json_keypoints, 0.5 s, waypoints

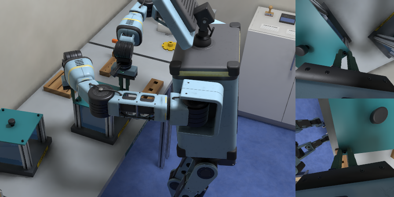R 343 -97 189, 0 -1 -100, 99 -11 0, 17. L 532 26 188, 0 1 -100, 88 47 0, 17. Base. Camera -10 1374 1325, 13 -77 -62, -98 -19 3
{"right": {"points": [343.3, -96.2, 308.8, 324.6, -94.8, 188.9, 361.7, -99.1, 188.8]}, "left": {"points": [531.8, 25.1, 308.0, 548.2, 34.4, 188.1, 515.8, 17.2, 187.9]}, "base": [0.0, 0.0, 0.000]}

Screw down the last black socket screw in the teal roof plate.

{"right": {"points": [342.6, -96.5, 309.5, 332.7, -112.7, 189.6, 352.9, -81.3, 189.5]}, "left": {"points": [531.5, 25.3, 308.0, 531.4, 44.2, 188.1, 532.5, 7.6, 187.9]}, "base": [0.1, -0.2, 0.000]}
